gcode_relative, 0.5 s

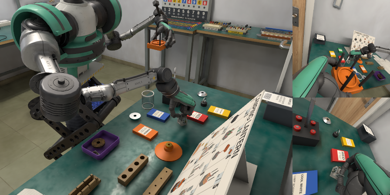R 508 -78 33, 0 -9 -100, 77 63 -6, 0, tips 18 35 107, 20 52 108, 7 45 62, -10 43 56, -22 42 51. L 324 248 215, -24 -81 -53, -96 27 0, 71, tips 16 -5 125, 23 -91 127, 6 -91 125, -10 -43 56, -22 -42 51. Base. Camera 616 -802 561, -28 81 -52, 95 32 -1

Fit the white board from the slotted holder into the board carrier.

T1 G91 G1 X0.6 Y-0.3 Z-1.6 A1.8 B1.6 C0.0 S0.0
T2 G91 G1 X0.0 Y0.0 Z0.0 A0.0 B0.0 C0.0 S55.8
T2 M100 (thumb) -1.9 0.0 0.1
